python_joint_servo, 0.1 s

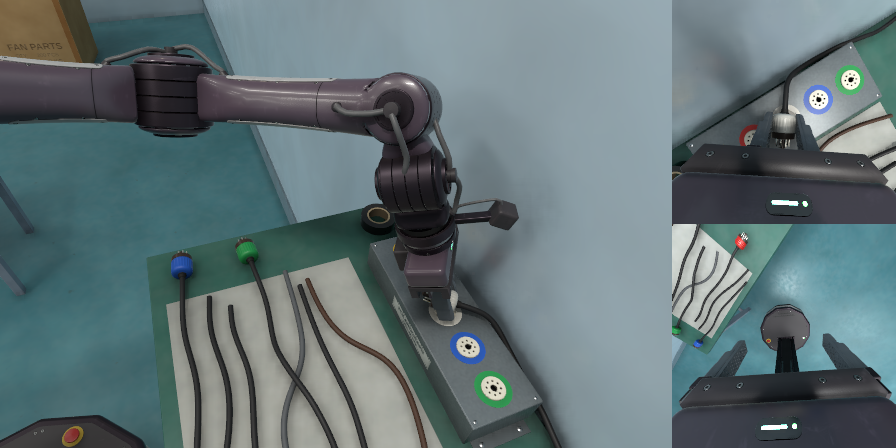R joints 146 16 -102 102 -84 53 173, 376 -16 346, 0 0 -100, 0 -100 0, 110. L joints 59 55 -40 61 -77 -28 88, 629 481 71, 38 6 -92, 15 -99 0, 31. Torso joints 714. Camera 615 99 567, -26 64 -72, 91 42 4
right.servo_j([2.540, 0.276, -1.786, 1.778, -1.461, 0.919, 3.019])
right.gripper.move(0.110)
left.servo_j([1.021, 0.954, -0.694, 1.073, -1.339, -0.495, 1.543])
left.gripper.move(0.031)
torso.move(0.714)

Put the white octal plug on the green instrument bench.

right.servo_j([2.540, 0.277, -1.786, 1.779, -1.461, 0.919, 3.020])
left.servo_j([1.038, 0.957, -0.689, 1.078, -1.365, -0.499, 1.554])
left.gripper.move(0.000)
